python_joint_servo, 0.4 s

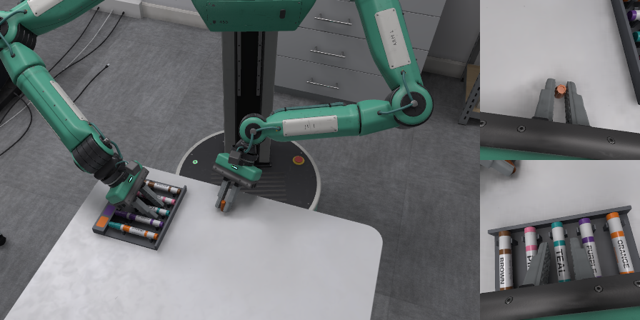R joints 40 63 -72 104 -88 36 -49, 508 -255 23, 20 61 -77, 95 -32 0, 27. L joints 51 19 -95 105 13 -63 67, 495 -85 18, 53 -37 -76, -56 -83 1, 14. Torso joints 656. Base. Camera 1247 -63 1026, -67 2 -74, 2 100 0
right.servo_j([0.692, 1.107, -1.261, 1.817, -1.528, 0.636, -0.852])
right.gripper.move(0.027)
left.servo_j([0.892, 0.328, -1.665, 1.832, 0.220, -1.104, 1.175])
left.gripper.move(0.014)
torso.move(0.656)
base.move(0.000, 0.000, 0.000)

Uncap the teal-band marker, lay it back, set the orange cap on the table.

right.servo_j([0.748, 1.128, -1.259, 1.840, -1.502, 0.679, -0.831])
left.servo_j([0.891, 0.328, -1.667, 1.827, 0.221, -1.100, 1.174])
left.gripper.move(0.000)
